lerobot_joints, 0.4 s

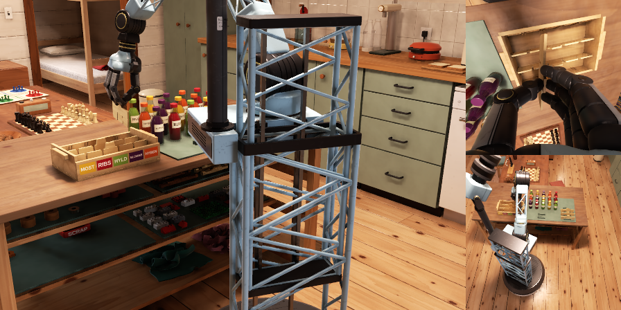R joints -18 30 19 108 1 39 -68, 577 391 1025, -4 19 -98, -19 96 19, 0, tips 0 -11 176, 30 2 176, 0 13 179, -30 6 176. Torso joints 543. Base. Camera -1354 562 1464, 90 -28 -33, -30 -96 0
{"j1.pos": -18.0, "j2.pos": 29.8, "j3.pos": 18.9, "j4.pos": 107.9, "j5.pos": 1.2, "j6.pos": 39.3, "j7.pos": -68.0, "grip.pos": 0, "thumb_x.pos": 0.0, "thumb_y.pos": -10.6, "thumb_z.pos": 175.5, "index_x.pos": 30.3, "index_y.pos": 2.5, "index_z.pos": 176.0, "middle_x.pos": 0.0, "middle_y.pos": 12.7, "middle_z.pos": 178.7, "ring_x.pos": -30.3, "ring_y.pos": 6.2, "ring_z.pos": 176.1, "t1.pos": 543.4, "forward.pos": 0.0, "left.pos": 0.0, "turn_left.pos": 0.0}

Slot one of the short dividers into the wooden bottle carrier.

{"j1.pos": -25.5, "j2.pos": 34.7, "j3.pos": 20.1, "j4.pos": 105.0, "j5.pos": -1.5, "j6.pos": 38.2, "j7.pos": -69.1, "grip.pos": 0, "thumb_x.pos": 0.0, "thumb_y.pos": -4.2, "thumb_z.pos": 173.1, "index_x.pos": 30.3, "index_y.pos": 3.0, "index_z.pos": 176.3, "middle_x.pos": 0.0, "middle_y.pos": 2.0, "middle_z.pos": 174.1, "ring_x.pos": -30.3, "ring_y.pos": 7.0, "ring_z.pos": 176.0, "t1.pos": 542.5, "forward.pos": 0.1, "left.pos": 0.0, "turn_left.pos": 0.0}
